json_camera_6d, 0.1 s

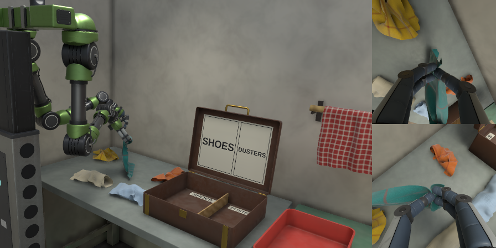R -330 90 1838, 50 79 36, 28 24 -93, 0, tips 0 -7 145, 12 5 147, -12 6 146. L -405 40 2035, 19 94 27, 96 -23 13, 0, tips 0 9 145, 12 -3 147, -12 -4 145. Base. Camera 1532, 5 -97 -23
{"right": {"position": [-0.330, 0.090, 1.838], "rotation": [0.816, -0.568, 0.105, 0.285, 0.237, -0.929], "gripper": 0.000, "thumb": [0.000, -0.007, 0.145], "index": [0.012, 0.005, 0.147], "middle": [-0.012, 0.006, 0.146]}, "left": {"position": [-0.405, 0.040, 2.035], "rotation": [-0.182, -0.240, 0.953, 0.965, -0.231, 0.126], "gripper": 0.000, "thumb": [0.000, 0.009, 0.145], "index": [0.012, -0.003, 0.147], "middle": [-0.012, -0.004, 0.145]}, "base": [0.000, 0.000, 0.000]}

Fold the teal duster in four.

{"right": {"position": [-0.312, 0.067, 1.833], "rotation": [0.780, -0.616, 0.111, 0.318, 0.237, -0.918], "gripper": 0.000, "thumb": [0.000, 0.006, 0.139], "index": [0.012, -0.005, 0.142], "middle": [-0.012, -0.003, 0.142]}, "left": {"position": [-0.387, 0.017, 2.031], "rotation": [-0.182, -0.240, 0.954, 0.961, -0.249, 0.121], "gripper": 0.000, "thumb": [0.000, -0.003, 0.140], "index": [0.012, 0.007, 0.142], "middle": [-0.012, 0.003, 0.142]}, "base": [0.000, 0.000, 0.000]}
